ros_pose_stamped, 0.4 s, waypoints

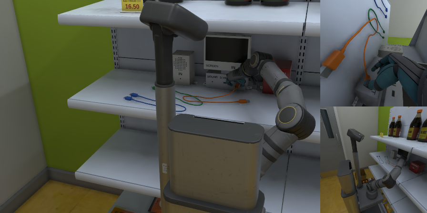R 525 88 44, 68 0 -73, 0 100 0, 18, tips 12 18 104, 13 61 105, 5 36 62. Base. Camera -854 -177 593, 83 37 -42, 39 -92 -4
pose: {position: {x: 0.5248, y: 0.0879, z: 0.0444}, orientation: {x: 0.000, y: 0.931, z: 0.001, w: 0.365}}
gripper: {position: 0.0178}
thumb: {thumb_x: 0.0124, thumb_y: 0.0185, thumb_z: 0.1042}
index: {index_x: 0.0126, index_y: 0.0613, index_z: 0.1050}
middle: {middle_x: 0.0049, middle_y: 0.0365, middle_z: 0.0620}
base: {forward: 0.0000, left: 0.0000, turn_left: 0.000}

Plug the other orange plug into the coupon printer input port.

pose: {position: {x: 0.4798, y: 0.0750, z: 0.0639}, orientation: {x: 0.211, y: 0.934, z: -0.061, w: 0.281}}
gripper: {position: 0.0168}
thumb: {thumb_x: 0.0125, thumb_y: 0.0191, thumb_z: 0.1043}
index: {index_x: 0.0127, index_y: 0.0603, index_z: 0.1050}
middle: {middle_x: 0.0047, middle_y: 0.0370, middle_z: 0.0627}
base: {forward: 0.0003, left: 0.0000, turn_left: 0.000}
